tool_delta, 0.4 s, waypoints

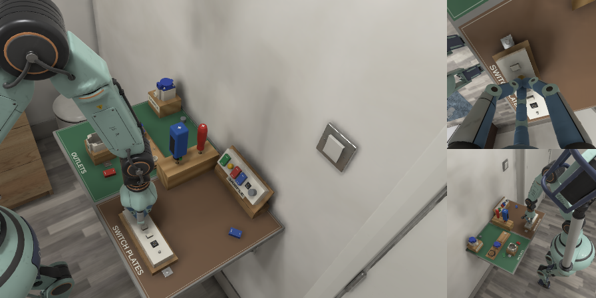R -106 908 540, 1 100 0, 95 -1 -30, 0, tips 0 -6 148, 7 4 147, -7 4 146. Base. Camera 1776, 10 74 66, 99 -14 0

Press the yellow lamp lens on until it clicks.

R501500495501500500504t500491499i506503499m494504500 B500500500
